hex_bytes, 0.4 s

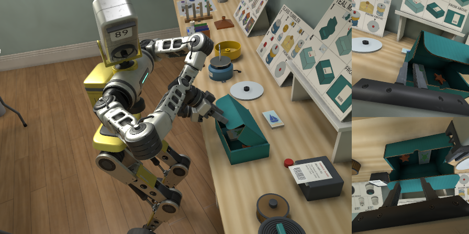R 76 710 884, 68 73 5, -16 9 98, 52. L 71 786 1017, 96 26 10, 12 -5 -99, 16. Base. Camera 889, -8 61 79, 99 14 0

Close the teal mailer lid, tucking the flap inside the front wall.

7A381A8127B88DB48A87188F6747687C460E89CDAB800800800
